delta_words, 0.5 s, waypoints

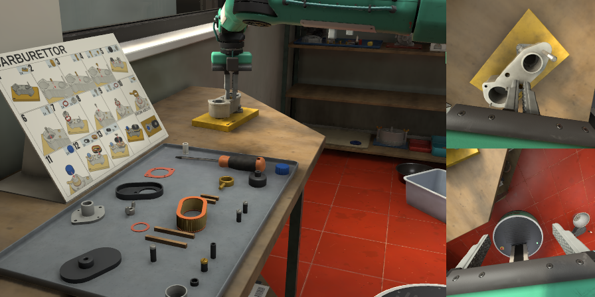R 337 145 1360, 0 100 0, 60 0 80, 110. L 25 322 1330, 0 100 0, 100 0 7, 8. Base. Camera 404, 0 34 94, 100 -1 0

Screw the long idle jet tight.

R up 1 tipaway 0 L near 1 cw 62 close 8 B500500500
